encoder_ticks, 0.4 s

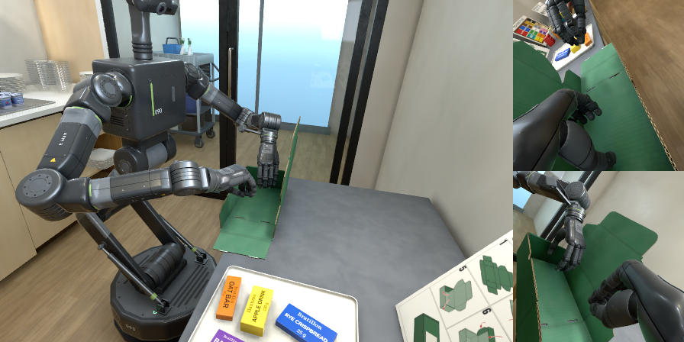R joints 26 55 -29 108 104 -42 -48, 459 -164 130, 25 47 -84, 39 75 54, 0, tips 14 40 124, 22 49 125, 5 49 125, -13 51 122, -28 53 109. L joints 48 31 -52 102 67 -70 -19, 447 45 67, 0 -2 -100, -31 95 -2, 61, tips 15 -9 125, 21 -84 126, 4 -84 125, -12 -85 122, -28 -87 109. Torso joints 298. Base. Camera 738 -852 557, -30 85 -43, 93 35 5
2344,2670,1714,3279,3231,1574,1497,0,14,40,124,22,49,125,5,49,125,-13,51,122,-28,53,109,2600,2400,1454,3209,2814,1248,1835,61,15,-9,125,21,-84,126,4,-84,125,-12,-85,122,-28,-87,109,298,0,0,2048

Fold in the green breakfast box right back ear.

2234,2614,1837,3137,3383,1560,1256,0,14,44,122,22,50,125,5,49,125,-13,52,122,-28,54,109,2549,2392,1434,3159,2785,1312,1783,60,15,-9,125,21,-85,126,4,-85,125,-12,-84,122,-27,-86,109,298,0,0,2048
